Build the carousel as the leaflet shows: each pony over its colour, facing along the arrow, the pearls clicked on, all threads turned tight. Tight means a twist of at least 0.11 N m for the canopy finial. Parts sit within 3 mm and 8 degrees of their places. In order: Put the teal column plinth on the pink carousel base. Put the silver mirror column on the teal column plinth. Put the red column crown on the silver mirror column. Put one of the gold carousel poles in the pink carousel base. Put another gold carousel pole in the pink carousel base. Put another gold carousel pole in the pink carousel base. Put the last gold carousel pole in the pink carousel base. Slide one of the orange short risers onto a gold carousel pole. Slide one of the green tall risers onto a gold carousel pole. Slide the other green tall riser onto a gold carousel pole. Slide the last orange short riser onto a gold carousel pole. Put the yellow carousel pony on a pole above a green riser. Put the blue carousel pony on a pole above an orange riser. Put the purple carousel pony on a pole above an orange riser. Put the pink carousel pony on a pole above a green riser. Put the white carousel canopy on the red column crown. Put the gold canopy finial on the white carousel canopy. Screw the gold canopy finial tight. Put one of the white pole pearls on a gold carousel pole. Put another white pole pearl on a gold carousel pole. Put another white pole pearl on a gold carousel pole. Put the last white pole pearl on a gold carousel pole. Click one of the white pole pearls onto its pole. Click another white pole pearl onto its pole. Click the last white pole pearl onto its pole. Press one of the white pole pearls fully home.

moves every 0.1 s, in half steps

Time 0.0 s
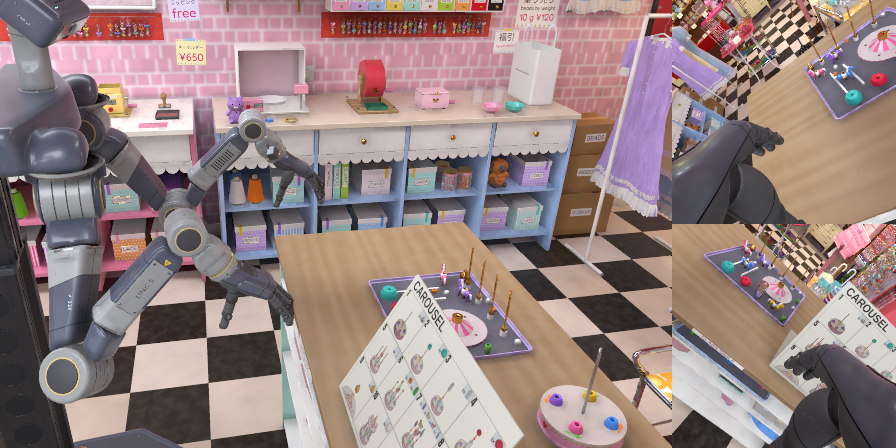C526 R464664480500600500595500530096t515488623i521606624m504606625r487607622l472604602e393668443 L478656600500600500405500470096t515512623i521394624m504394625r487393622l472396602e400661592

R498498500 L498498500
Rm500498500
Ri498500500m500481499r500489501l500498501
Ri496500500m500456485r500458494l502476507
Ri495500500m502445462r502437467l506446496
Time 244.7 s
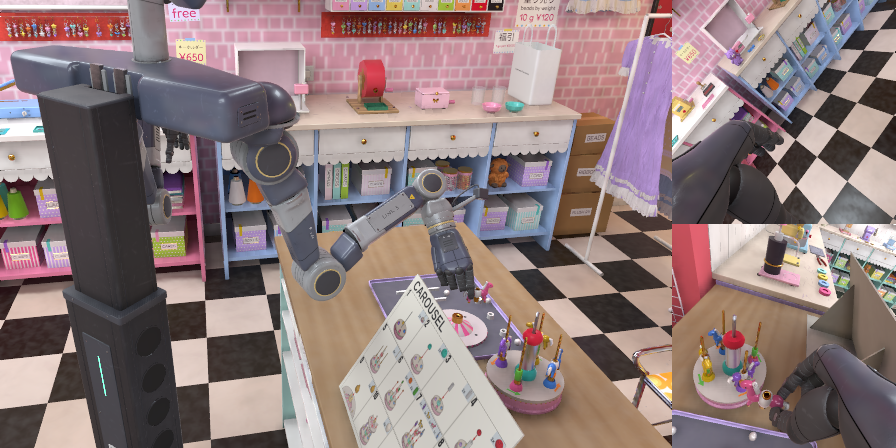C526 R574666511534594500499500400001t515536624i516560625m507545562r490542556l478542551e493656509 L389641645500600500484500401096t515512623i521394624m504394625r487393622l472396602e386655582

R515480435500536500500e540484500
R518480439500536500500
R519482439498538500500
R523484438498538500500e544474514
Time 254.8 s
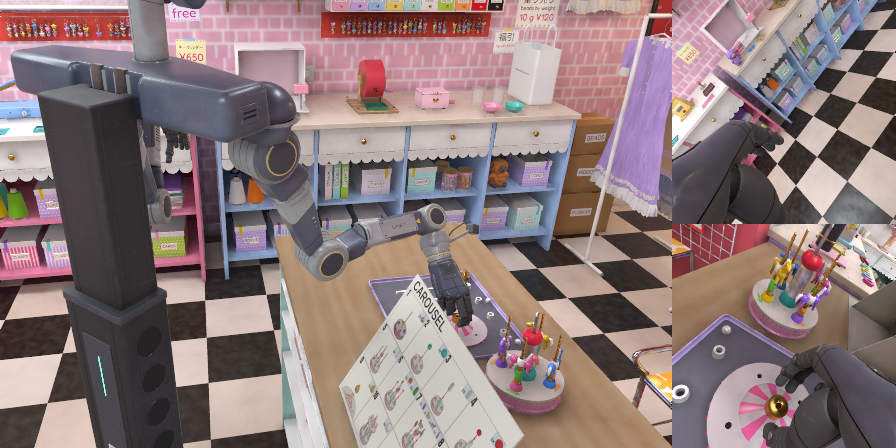C526 R577701539517599504524500403042t515519624i523575626m506575626r490540566l479539560e494652522 L389641645500600500484500401096t515512623i521394624m504394625r487393622l472396602e386655582

R498508500
hold
R500500498
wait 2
Rt500504500i500495500m500495500
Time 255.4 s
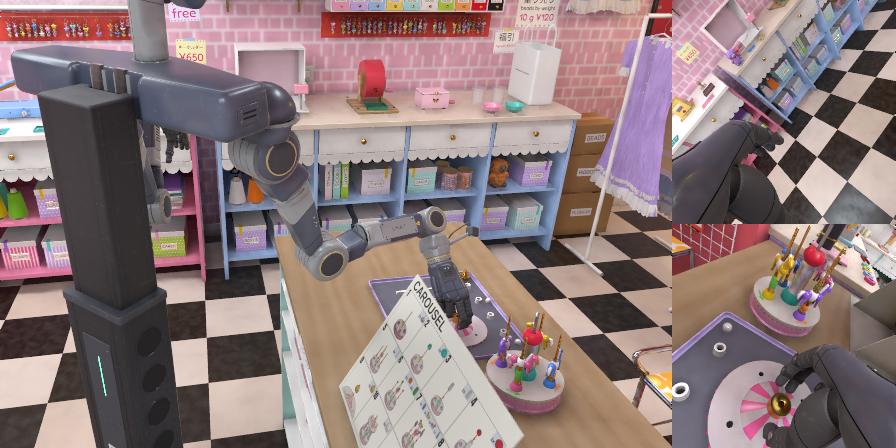C526 R577702539517598504524500403042t515519624i523575626m506575626r490540566l479539560e494652522 L389641645500600500484500401096t515512623i521394624m504394625r487393622l472396602e386655582

Rt500505500i500494500m500494500
Ri500494500m500494500
Rt500504500i500494500m500494500
Rt500504500i500494500m500494500
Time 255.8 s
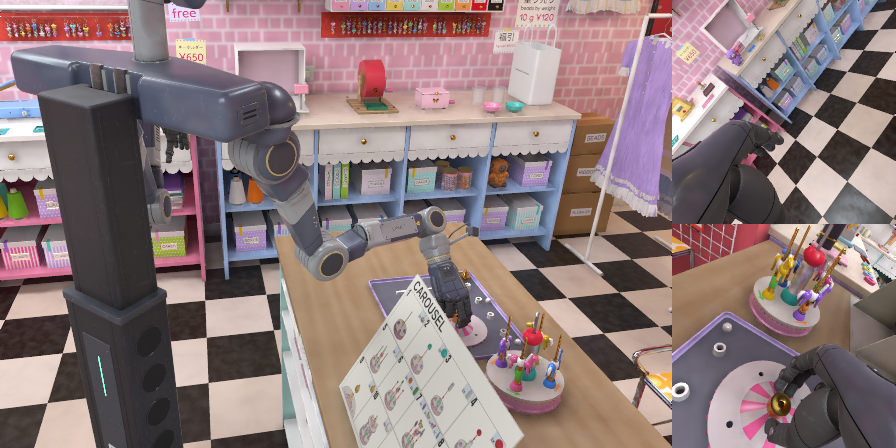C526 R577702539517599504524500403030t515524624i523568626m506568626r490540566l479539560e494652522 L389641645500600500484500401096t515512623i521394624m504394625r487393622l472396602e386655582

Rt500504500i500494500m500494500
Rt500504500i500494500m500494500
Rt500505500i500494500m500499500
Rt500499500i500493500
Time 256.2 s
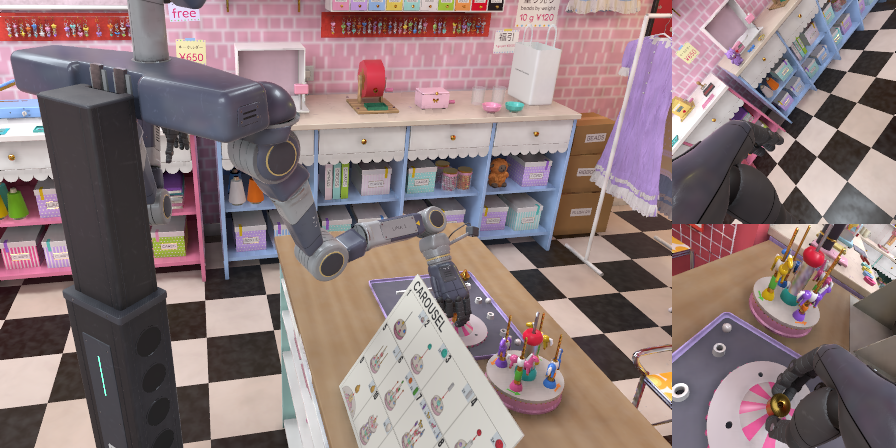C526 R577702539517598504524500403021t515526625i524562626m506563626r490540566l479539560e494652522 L389641645500600500484500401096t515512623i521394624m504394625r487393622l472396602e386655582

Rt500507498i500496498m500495498
R498496500t501510497i499495497m500494497r500500498l500501498
R498480500t501514497i499495498m500493498r500500497l500500498
R500462498t501514497i499493498r500500497l500500497
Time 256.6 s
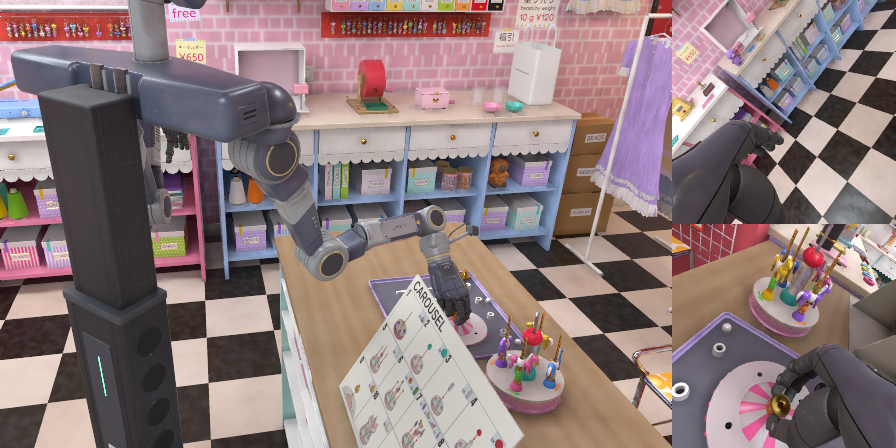C526 R576701539517599504524500403019t515527624i524561625m507561625r490540564l479539558e494652522 L389641645500600499484500401096t515512623i521394624m504394625r487393622l472396602e386655582

R501444496t501514497m499493498r500500497
R501428492t501515496i498491497l500501498
R504414485t502516496m499492497r500501498l500501498
R509406479t502517496i498490497r500501498
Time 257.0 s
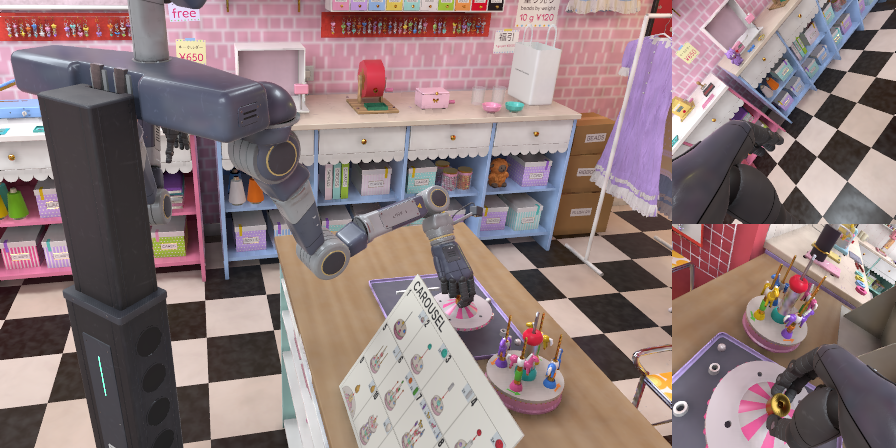C526 R577686538517599504525500403018t515528624i524561626m506561626r490540561l479540555e495652523 L389641645500600500484500401096t515512623i521394624m504394625r487393622l472396602e385655582

R516404467t502518495
R520408457t502519494i498489496m500491496r500501498l500501499
R525414448t502520494
R530422439t502521493i498488495m500490495l500501499
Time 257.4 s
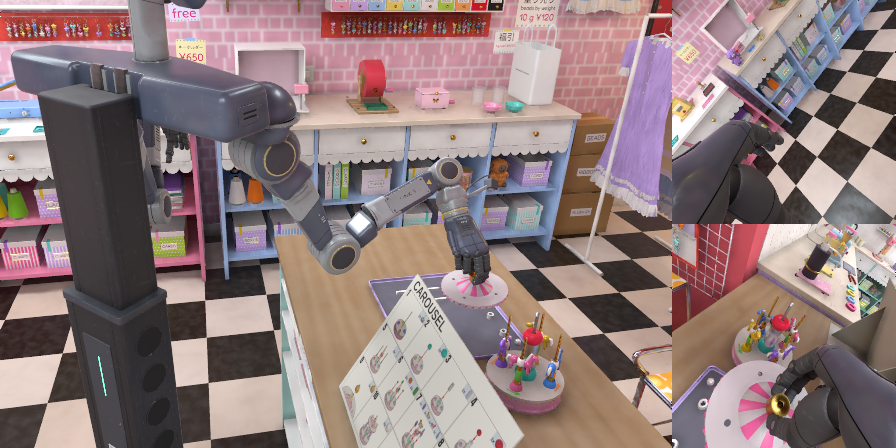C526 R582666529517599504524500403017t515528625i524561626m506560625r490542559l478541554e502648524 L389641645500600500484500401096t515512623i521394624m504394625r487393622l472396602e385655582

R533430433t502522493
R536438426t503523492i497487495m499489495r500500499l501500499
R539448420t503525491
R541456417
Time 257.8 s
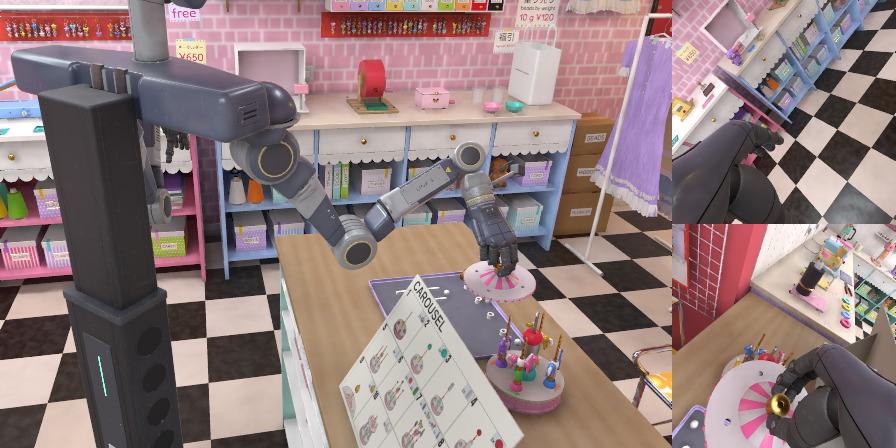C526 R590652513516599504524500403017t515528624i523561625m505560625r490542558l479541553e511644521 L389641645500600500484500401096t515512623i521394624m504394625r487393622l472396602e386655582

R541470417t503526491i498485495m500488495r499501499l500500499
R537482422t503527490m500488494r499501498
R533492431t503528490i498483494m500487494
R528502441
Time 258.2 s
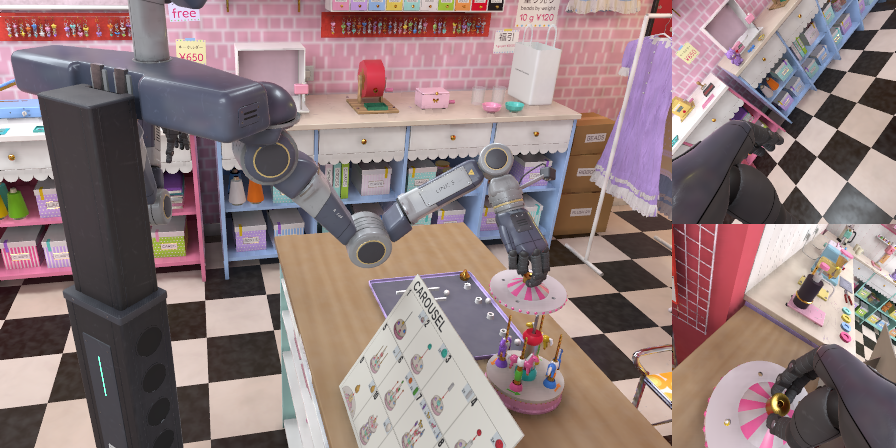C526 R599648496516599504524500403017t515529624i525561626m506560625r490542557l478541552e518640516 L389641645500600500484500401096t515512623i521394624m504394625r487393622l472396602e385655582

R518516457
R510522472
R504516487t503529489r500501499l500501499
hold
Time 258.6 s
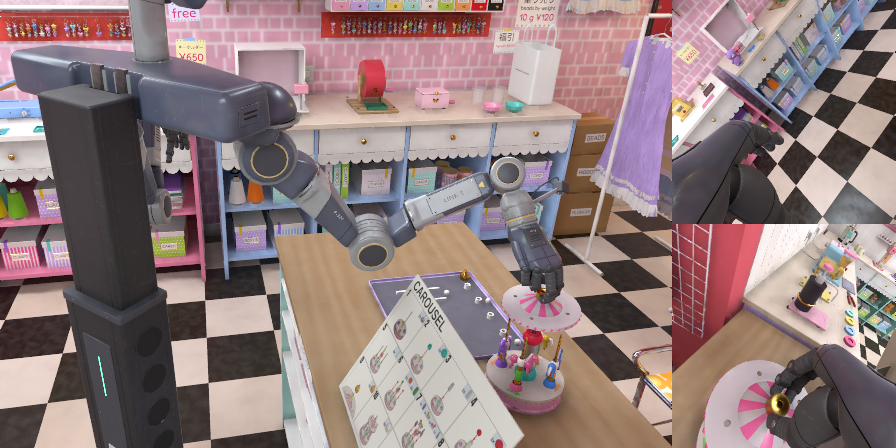C526 R603652490517599504524500403016t515529624i525560626m506560625r490543556l478541552e519640513 L389641645500600500484500401096t515512623i521394624m504394625r487393622l472396602e385655582

hold
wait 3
R496496501
hold
R496496499
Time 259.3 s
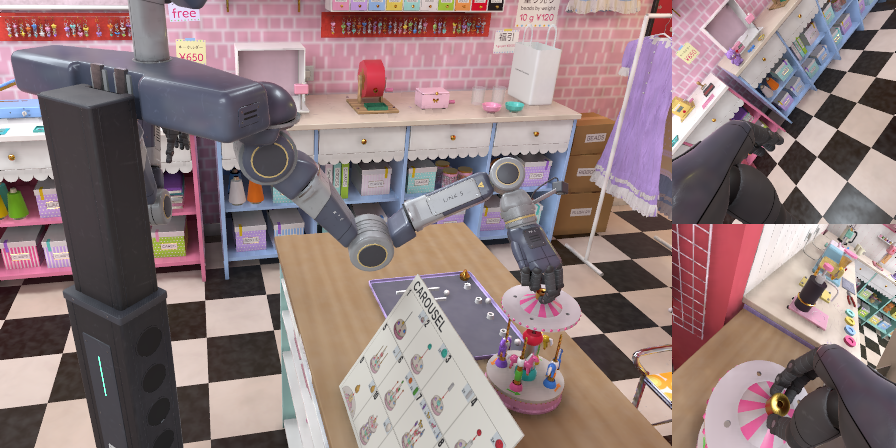C526 R603652490517599504524500403016t515529624i525560626m506560625r490543556l478542551e518640513 L389641645500600500484500401096t515512623i521394624m504394625r487393622l472396602e385655582

Rt505529489i495484493
hold
hold
R496496501495502507500
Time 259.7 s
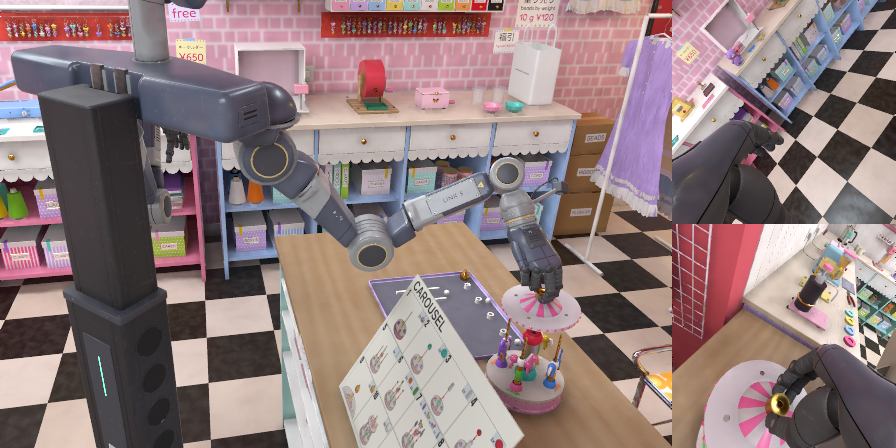C526 R603652490517599504524500403017t517529625i523561626m506559625r490543556l478542551e518640513 L389641645500600500484500401096t515512623i521394624m504394625r487393622l472396602e385655582

R496496501492502511500
R498498500493500507500
R498502500t501529489
R498504498
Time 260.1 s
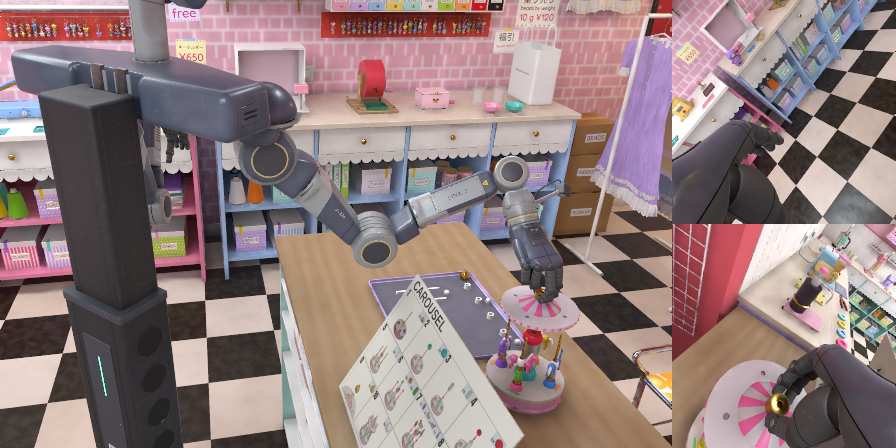C526 R603653490511599499524496403017t517529625i523561626m506559625r490543556l478542551e520638514 L389641645500600500484500401096t515512623i521394624m504394625r487393622l472396602e386655582

R498504498
R496504499
R496504501
R498504500
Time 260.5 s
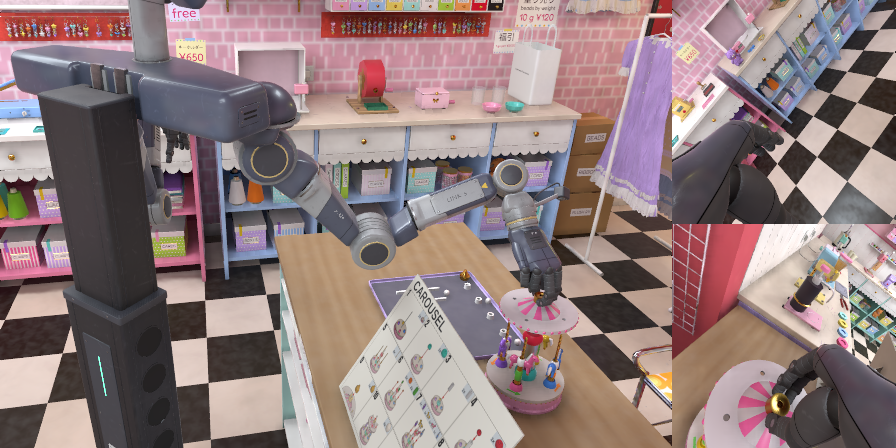C526 R603654490511599499524497403017t517529625i523561626m506559625r490543556l478542551e519639514 L389641645500600500484500401096t515512623i521394624m504394625r487393622l472396602e385655582

R498506500
R498508498t500529489i498483494
R498512498
R496516499
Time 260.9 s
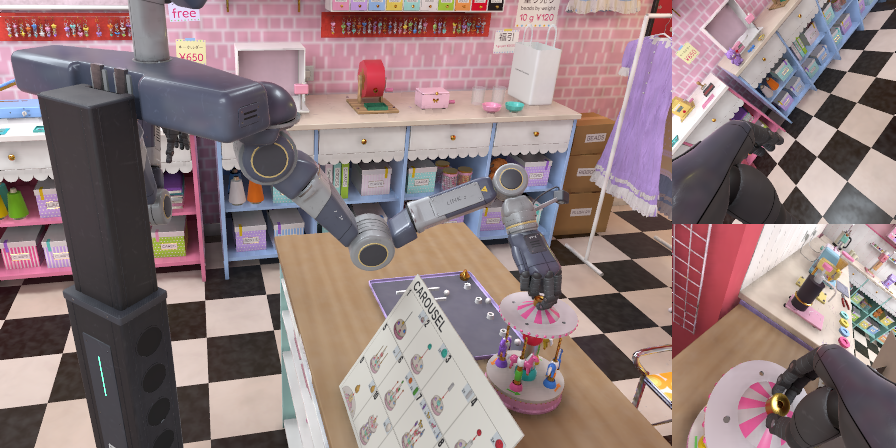C526 R603657490511599499524496403016t516529624i523561626m506559625r490543556l478542551e519640513 L389641645500600500484500401096t515512623i521394624m504394625r487393622l472396602e385655582

R496518499
R498514500
R498508498
R496502499
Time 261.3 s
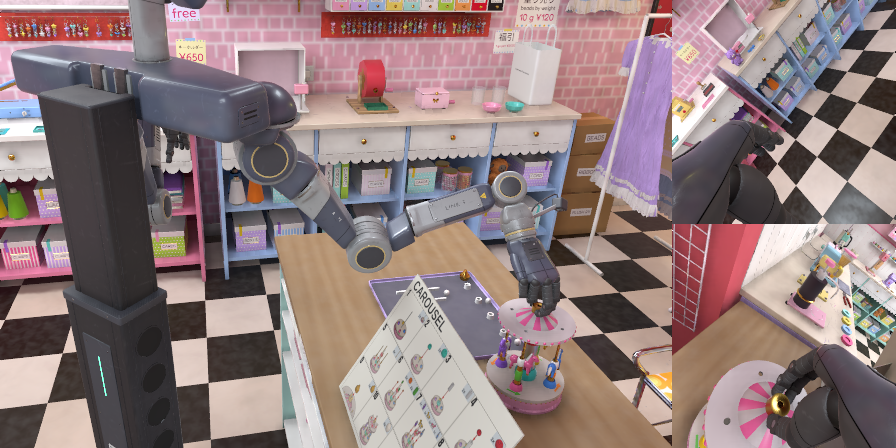C526 R603661490511599499524496403016t515529624i523561626m506559625r490543556l478542551e517641513 L389641645500600500484500401096t515512623i521394624m504394625r487393622l472396602e385655582

hold
hold
R498498498500494502500
R498498498498490502500
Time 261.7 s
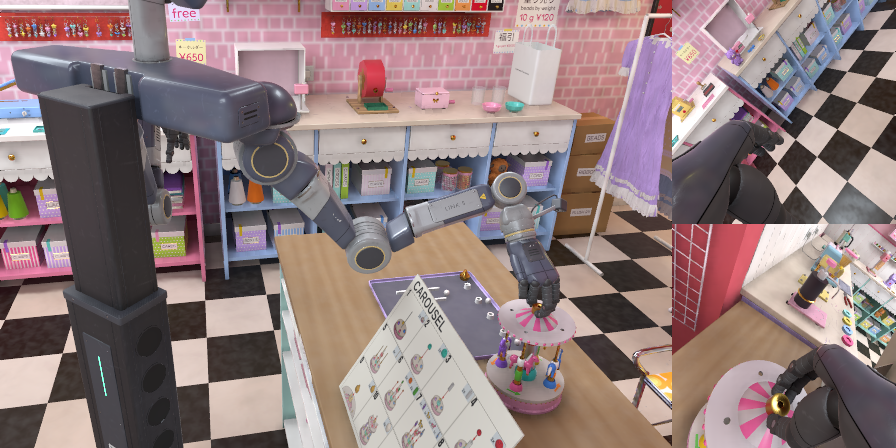C526 R603661490511599499526497403016t515529624i523561626m506559625r490543556l478542551e517641513 L389641645500600500484500401096t515512623i521394624m504394625r487393622l472396602e386655582

R498500498
R498500498500498500500
R498502498
R498502500
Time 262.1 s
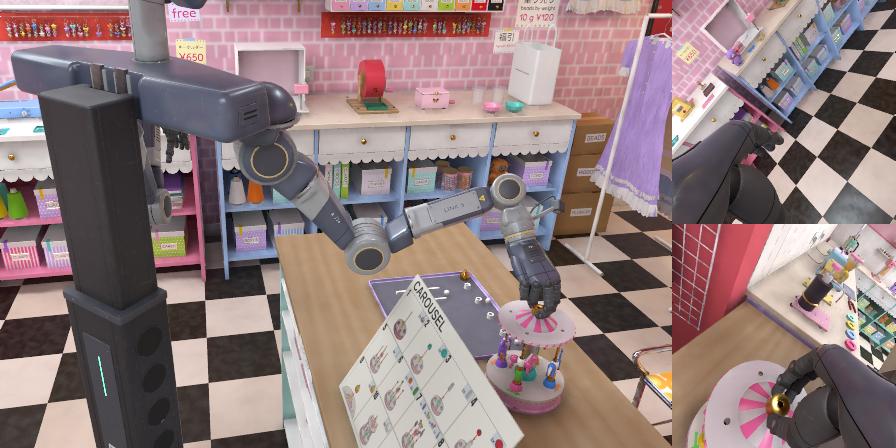C526 R603662490510599499529496404016t515529624i523561626m506559625r490543556l478542551e517642513 L389641645500600500484500401096t515512623i521394624m504394625r487393622l472396602e386655582

R496504501
R496504499
R498504498
R498506498
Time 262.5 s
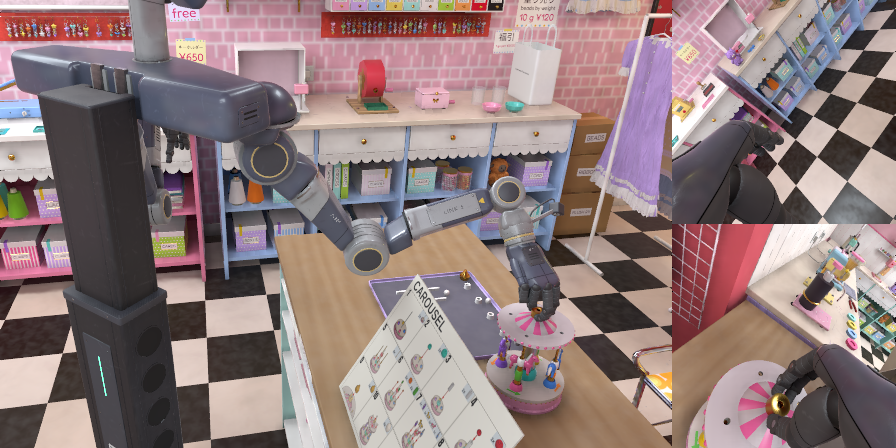C526 R603663490510599499529496404016t515529624i523561626m506559625r490543556l478542551e516642513 L389641645500600500484500401096t515512623i521394624m504394625r487393622l472396602e386655582

R498508498
R496510499500498500500
R496510499
R498508498500498500500
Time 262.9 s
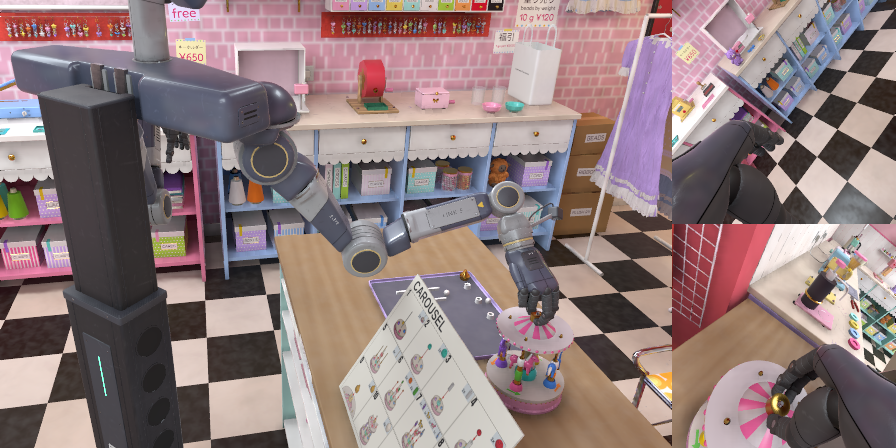C526 R603666490510599499529496405016t515529624i523561626m506559625r490543556l478542551e515643512 L389641645500600500484500401096t515512623i521394624m504394625r487393622l472396602e386655582

R498504498500498500500
R496500499
hold
hold
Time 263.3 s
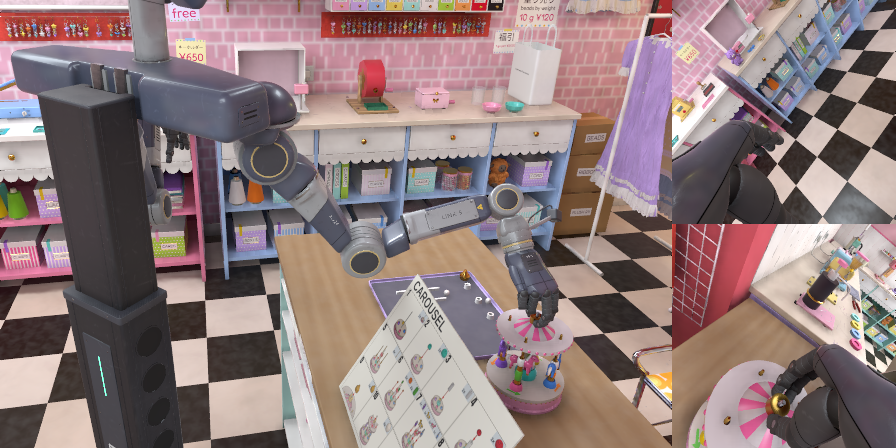C526 R603667490510599499530496405016t515529624i523561626m506559625r490543556l478542551e515643512 L389641645500600500484500401096t515512623i521394624m504394625r487393622l472396602e386655582

R498500498t500515496i499491497m500494497
Rt501500500i500499500m500499500
Rt500499500i500502500m500501500
Rt500498500i499503500m500503500
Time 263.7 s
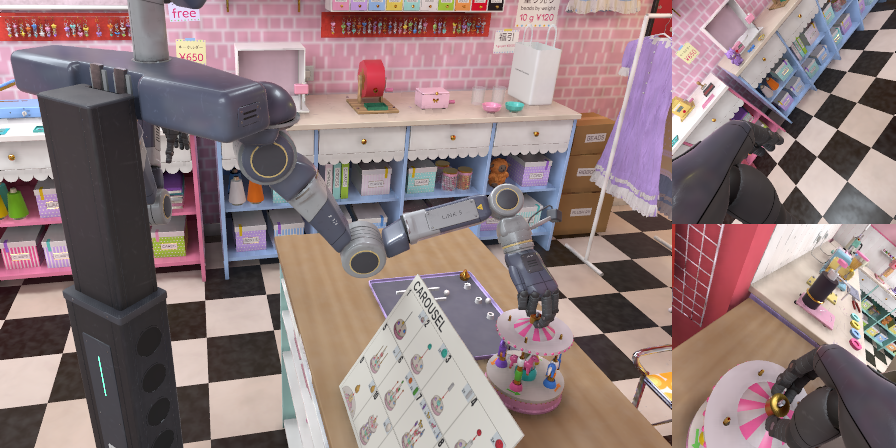C526 R603667490510599499530496405020t515526625i524562626m506561626r490543556l478542551e515643512 L389641645500600500484500401096t515512623i521394624m504394625r487393622l472396602e386655582

R498500500t500497500i499504500m500504500
Rt500494500i500509500m500509500r500499502l500499501
Rt500493500i500510500m500511500r500500504l501498505
Rt500496500r500499504l500499503
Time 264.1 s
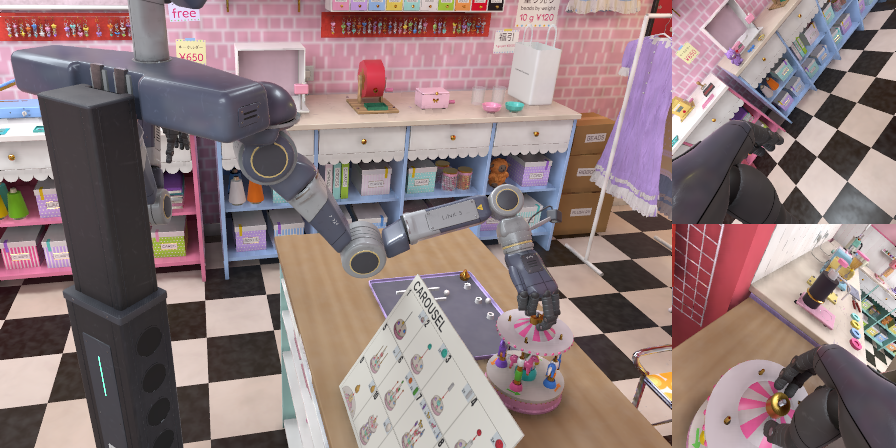C526 R603667490510600499530496405037t515520625i523572626m506571625r490543559l478540554e515643512 L389641645500600500484500401096t515512623i521394624m504394625r487393622l472396602e386655582

Rr501497504l501498505
Rr500498504l501499504
Rt500501500r500499505
hold
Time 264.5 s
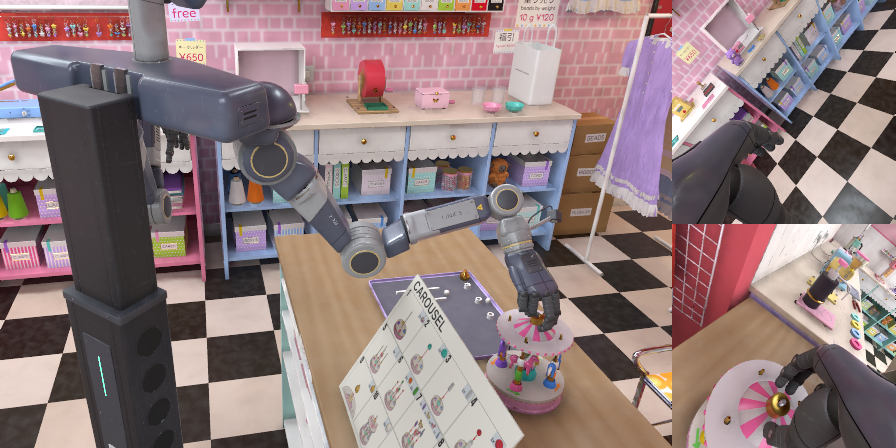C526 R603667490510599499530496405039t515520625i523574626m506573625r490540564l479539558e515643512 L389641645500600500484500401096t515512623i521394624m504394625r487393622l472396602e385655582

R498494498l500500502
R498486498r500500501
R498482498
R496482501
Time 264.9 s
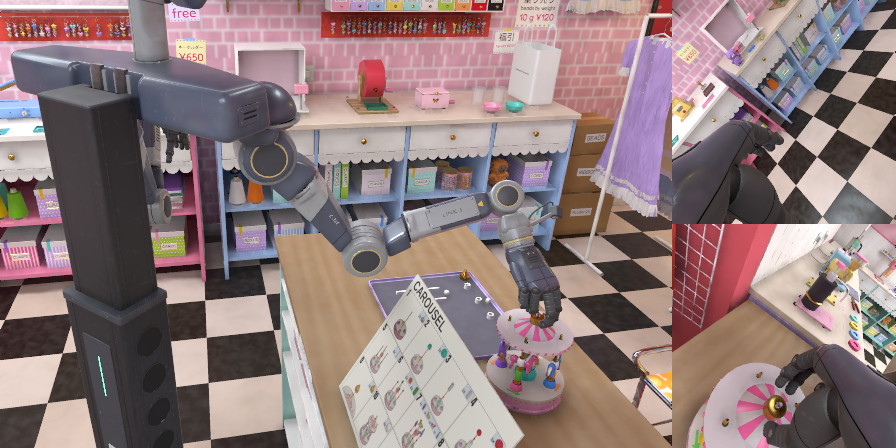C526 R603664490510599499530496405038t515520625i523574626m506573625r490540566l478539560e515643512 L389641645500600500484500401096t515512623i521394624m504394625r487393622l472396602e385655582

R496480501
R498470498
R498472498
R498484498
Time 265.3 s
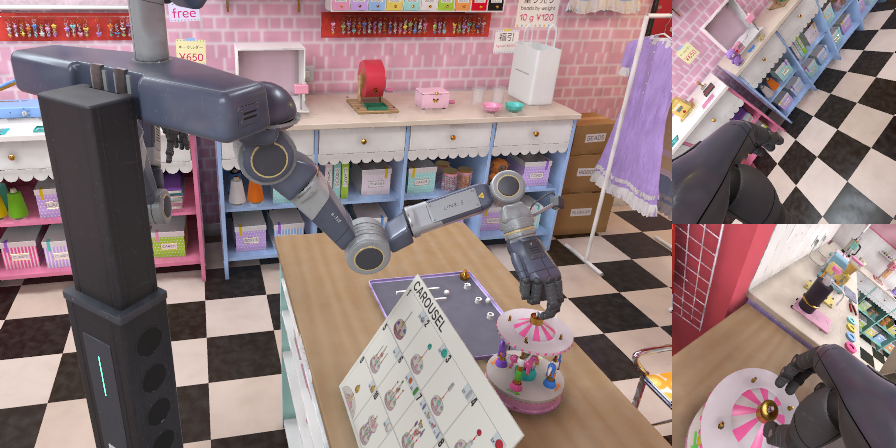C526 R603659490510599499530496405038t515520625i523574626m506573625r490540566l478539560e517641513 L389641645500600500484500401096t515512623i521394624m504394625r487393622l472396602e385655582

hold
hold
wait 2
R498486516500494498500t500497500i501503500m500503500
R499474535502490498500t500492500i501507500m500507500
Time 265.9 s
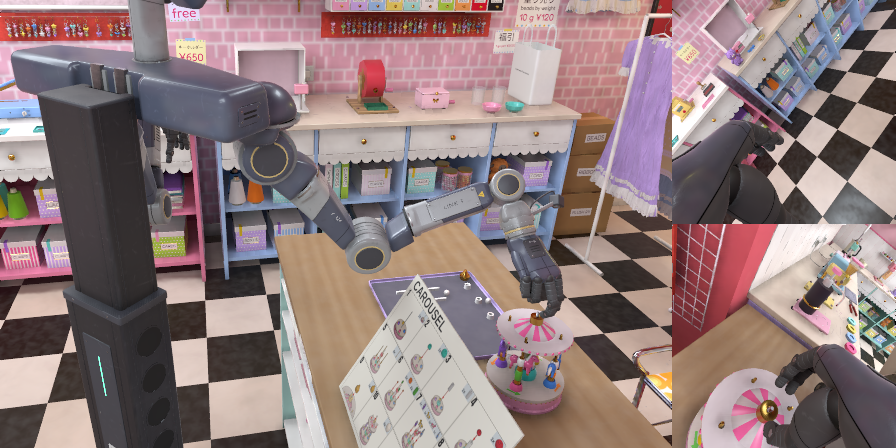C526 R603658491510599499532496405040t515520625i523575626m506574625r490540566l478539560e517641513 L389641645500600500484500401096t515512623i521394624m504394625r487393622l472396602e385655582

R500474557502484498500e499498510
R500478573501480496500
R500484585503476495500
R501488593503474495500
